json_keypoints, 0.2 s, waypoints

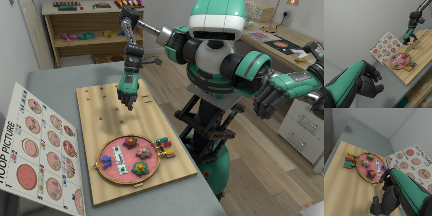R 527 -69 951, 0 0 -100, 80 61 0, 25, tips 17 19 107, 17 75 107, 6 44 74, -10 40 66, -22 39 60. L 440 382 1157, 20 -16 -97, -77 59 -26, 12, tips 15 -33 125, 21 -60 125, 4 -60 126, -12 -61 122, -28 -63 109. Base. Camera 969 501 1504, -58 -53 -61, -71 70 6
{"right": {"points": [526.3, -69.4, 1071.2, 508.6, -82.4, 951.1, 544.5, -55.2, 951.3], "thumb": [16.7, 19.1, 106.6], "index": [16.7, 74.6, 107.4], "middle": [6.3, 43.7, 74.1], "ring": [-9.6, 40.2, 65.6], "little": [-21.5, 39.1, 59.5]}, "left": {"points": [416.1, 402.0, 1272.6, 427.7, 391.8, 1152.5, 452.3, 373.0, 1160.7], "thumb": [14.7, -33.3, 124.7], "index": [21.0, -60.1, 125.3], "middle": [4.1, -60.3, 125.6], "ring": [-12.5, -61.1, 121.8], "little": [-27.5, -63.0, 109.3]}, "base": [0.0, 0.0, 0.000]}

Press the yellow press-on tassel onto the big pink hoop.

{"done": true}
